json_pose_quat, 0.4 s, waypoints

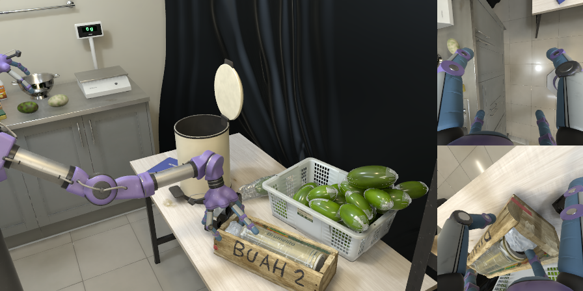R 614 -712 824, -6 -33 -94, 100 -9 -4, 99, tips 0 -55 179, 142 0 161, -1 64 180, -144 0 159. L 431 401 1232, 37 13 -92, 31 -95 -2, 195, tips 0 110 179, 110 0 179, 0 -110 179, -110 0 179. Camera -308 -1477 1812, 67 58 -46, 64 -77 -4
{"right": {"position": [0.614, -0.712, 0.824], "rotation": [0.101, 0.726, 0.666, -0.138], "gripper": 0.099, "thumb": [0.000, -0.055, 0.179], "index": [0.142, 0.000, 0.161], "middle": [-0.001, 0.064, 0.180], "ring": [-0.144, 0.000, 0.159]}, "left": {"position": [0.431, 0.401, 1.232], "rotation": [0.039, -0.968, -0.150, -0.196], "gripper": 0.195, "thumb": [0.000, 0.110, 0.179], "index": [0.110, 0.000, 0.179], "middle": [0.000, -0.110, 0.179], "ring": [-0.110, 0.000, 0.179]}}

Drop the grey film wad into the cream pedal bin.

{"right": {"position": [0.617, -0.715, 0.835], "rotation": [0.092, 0.706, 0.684, -0.159], "gripper": 0.076, "thumb": [0.000, -0.039, 0.179], "index": [0.146, 0.000, 0.157], "middle": [0.000, 0.057, 0.178], "ring": [-0.146, 0.000, 0.158]}}
